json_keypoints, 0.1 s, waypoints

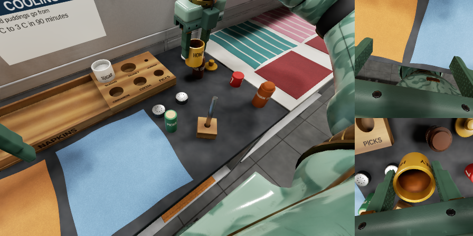R 514 -313 134, 8 0 -100, 1 -100 0, 49. L 389 138 181, 0 0 -100, 0 -100 0, 110. Base. Head -34 54. Camera 200 -41 384, 48 -33 -81, -57 -82 0
{"right": {"points": [503.7, -312.9, 253.5, 513.4, -278.1, 133.9, 514.0, -347.4, 133.9]}, "left": {"points": [388.8, 137.9, 300.8, 388.9, 73.0, 180.7, 388.8, 203.0, 180.9]}, "base": [0.0, 0.0, 0.000], "head": [-0.601, 0.949]}

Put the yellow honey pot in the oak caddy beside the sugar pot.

{"right": {"points": [549.3, -271.0, 254.0, 560.0, -238.7, 134.7, 560.5, -302.0, 134.4]}, "left": {"points": [388.3, 138.3, 300.9, 388.4, 73.3, 180.9, 388.3, 203.3, 180.9]}, "base": [0.2, -0.7, 0.000], "head": [-0.596, 0.941]}
